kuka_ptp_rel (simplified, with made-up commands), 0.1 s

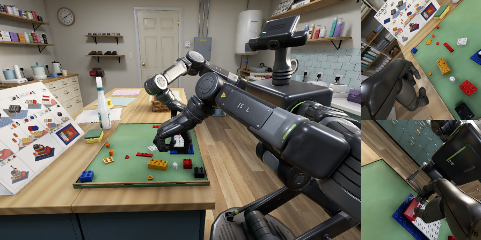R joints 127 16 -120 82 -31 102 46, 423 -95 80, -3 0 -100, -99 -12 3, 12, tips 15 33 123, 24 60 125, 6 61 125, -10 41 65, -21 39 59. L joints 111 58 -82 121 75 -78 51, 484 192 114, 1 0 -100, -97 24 -1, 12, tips 17 -27 106, 17 -66 107, 6 -43 74, -10 -40 66, -22 -39 59. Torso joints 189. Base. Camera 513 646 392, -11 -93 -35, -99 11 1

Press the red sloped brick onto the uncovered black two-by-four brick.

R: PTP_REL {A1 0.29, A2 -0.71, A3 -0.75, A4 -0.49, A5 0.44, A6 0.43, A7 -0.86}
R: GRIP(15.1)
L: GRIP(11.8)
